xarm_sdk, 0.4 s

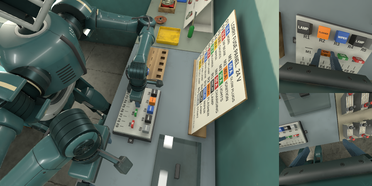R 342 -318 250, 0 0 -100, 0 -100 0, 110. L 372 7 52, 0 0 -100, -2 -100 0, 29. Base. Camera 473 -401 726, -13 55 -82, 98 21 -2
right.set_servo_cartesian([342.2, -317.6, 249.9, -180.0, -0.3, 0.1])
right.set_gripper_position(850)
left.set_servo_cartesian([372.1, 6.9, 51.9, 179.7, -0.1, -1.2])
left.set_gripper_position(226)
base.move(0.0, 0.0, 0.0)

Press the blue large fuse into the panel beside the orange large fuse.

right.set_servo_cartesian([342.3, -317.4, 250.5, -180.0, -0.3, 0.1])
left.set_servo_cartesian([372.7, 7.5, 54.3, 179.7, -0.1, -1.2])
left.set_gripper_position(298)
base.move(-0.2, 0.1, 0.0)
